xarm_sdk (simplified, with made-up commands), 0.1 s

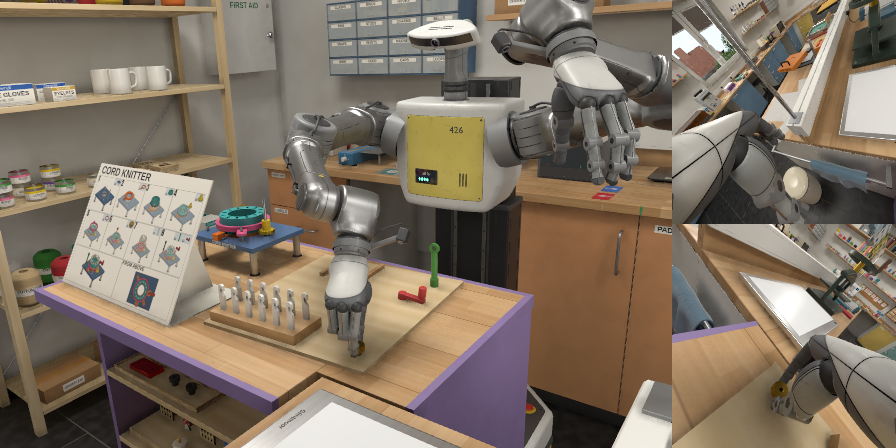R 767 150 878, 0 0 -100, 93 37 0, 9, tips 16 33 134, 17 69 135, 7 47 73, -11 44 65. L 681 465 1195, 0 0 -100, -72 -69 0, 104, tips 9 10 133, 25 -112 135, 7 -113 135, -11 -113 131. Base. Camera 1480 651 1362, -77 -57 -30, -58 81 -5
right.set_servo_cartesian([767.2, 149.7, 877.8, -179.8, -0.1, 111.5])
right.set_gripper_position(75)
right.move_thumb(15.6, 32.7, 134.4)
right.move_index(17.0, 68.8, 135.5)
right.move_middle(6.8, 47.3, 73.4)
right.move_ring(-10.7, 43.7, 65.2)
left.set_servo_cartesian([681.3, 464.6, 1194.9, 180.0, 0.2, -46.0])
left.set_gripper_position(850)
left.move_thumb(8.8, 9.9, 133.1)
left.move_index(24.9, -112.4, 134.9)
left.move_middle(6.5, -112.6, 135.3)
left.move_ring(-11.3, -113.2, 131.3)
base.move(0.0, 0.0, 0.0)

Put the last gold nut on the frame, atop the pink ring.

right.set_servo_cartesian([767.4, 149.7, 877.8, -179.8, -0.1, 111.5])
right.set_gripper_position(0)
right.move_thumb(16.4, 47.3, 130.4)
right.move_index(18.6, 55.6, 131.5)
right.move_middle(6.8, 47.3, 70.4)
right.move_ring(-10.6, 44.7, 62.2)
left.set_servo_cartesian([681.4, 464.7, 1194.8, 180.0, 0.2, -46.0])
base.move(0.0, 0.1, 0.0)
